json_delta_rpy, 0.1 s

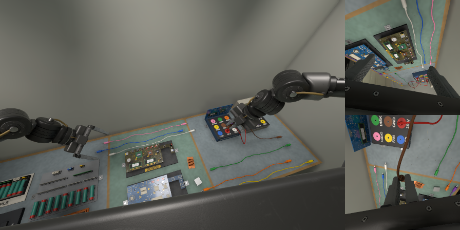R 417 -348 235, 18 21 -96, -87 -42 -26, 11. L 420 290 204, 0 -57 -82, 90 -35 24, 110. Base. Head -9 53. Camera 124 -11 768, 60 -9 -80, -15 -99 0

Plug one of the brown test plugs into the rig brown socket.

{"right": {"position": {"x": 15.1, "y": -9.0, "z": -0.3}, "rotation": {"roll": -5.6, "pitch": -1.6, "yaw": 1.5}, "grip": 0.00}}
